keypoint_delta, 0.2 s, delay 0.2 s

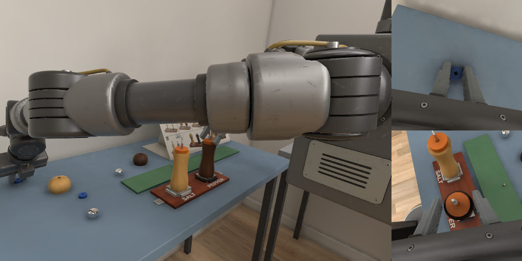R 66 239 742, -48 77 -42, -66 0 75, 52. L -496 376 642, -50 77 40, 63 0 78, 21. Camera 392, 2 28 96, 100 -9 0

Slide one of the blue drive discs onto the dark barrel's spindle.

R539470538502500498501500498 L513445493515499507520499529
